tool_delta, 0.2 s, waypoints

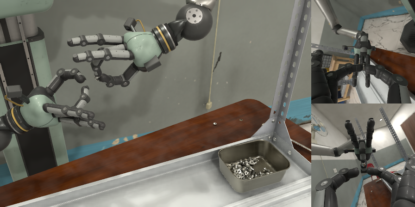R -147 328 591, 88 -43 22, 38 32 -87, 15, tips 0 -17 129, 23 101 131, 0 15 130, -23 101 131. L -125 317 596, -87 44 -22, 31 84 44, 2, tips 0 12 129, 23 -91 138, 0 -8 130, -23 -91 138. Camera 1313, 0 54 84, 100 0 0

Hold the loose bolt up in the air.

R500500500500500500501t500500500i500503498m500501500r500503498 L502498511496499500498t500499499i500500500m500503498r500500500
